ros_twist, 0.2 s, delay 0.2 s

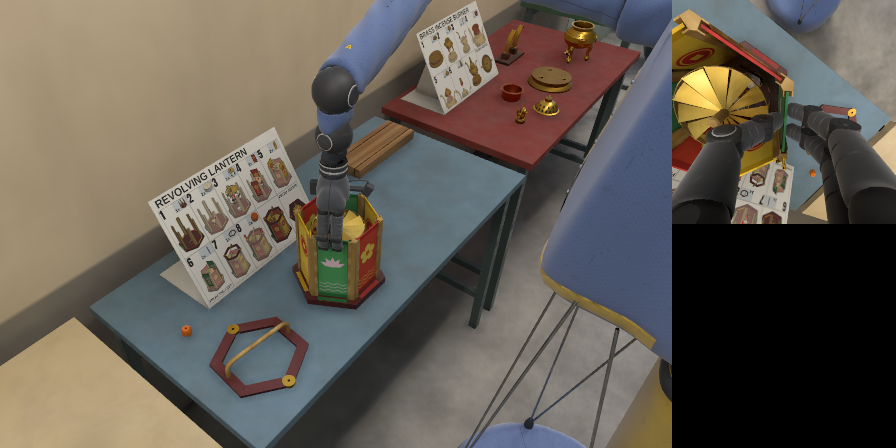R 609 159 208, -4 7 -100, -50 87 8, 1, tips 0 -12 176, 15 12 178, -15 12 178. Base. Camera -2 899 1078, 48 -59 -65, -78 -63 0

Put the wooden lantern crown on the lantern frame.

twist: {linear: {x: -0.004, y: 0.000, z: -0.001}, angular: {x: 0.00, y: 0.00, z: 0.00}}
gripper: {position: 0.012}
thumb: {thumb_x: 0.000, thumb_y: -0.009, thumb_z: 0.000}
index: {index_x: 0.000, index_y: 0.000, index_z: 0.000}
middle: {middle_x: 0.000, middle_y: 0.005, middle_z: 0.000}
cmd_vel: {linear: {x: 0.000, y: 0.000}, angular: {z: 0.00}}
